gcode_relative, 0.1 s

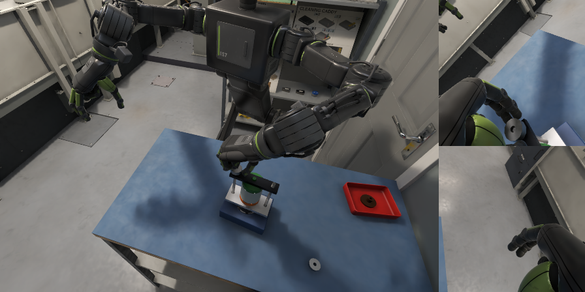R 619 -104 269, -1 0 -100, 92 -40 -1, 75, tips 15 2 125, 24 92 126, 6 91 126, -10 40 66, -22 39 59. L 528 281 204, 0 0 -100, -6 100 0, 28, tips 13 -24 124, 24 -66 125, 6 -68 126, -10 -43 56, -22 -42 51. Base. Camera 828 417 639, -57 -37 -74, -56 83 2

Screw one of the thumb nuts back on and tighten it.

T1 G91 G1 X0.1 Y0.4 Z-0.1 A0.0 B0.0 C0.0 S74.7
T2 G91 G1 X-0.2 Y0.8 Z-0.3 A0.1 B-0.1 C10.7 S40.4
T2 M100 (index) 0.0 -2.4 0.1
T2 M100 (middle) 0.0 -2.9 -0.3
T2 M100 (ring) -0.2 1.0 3.9
T2 M100 (little) -0.2 0.7 2.2
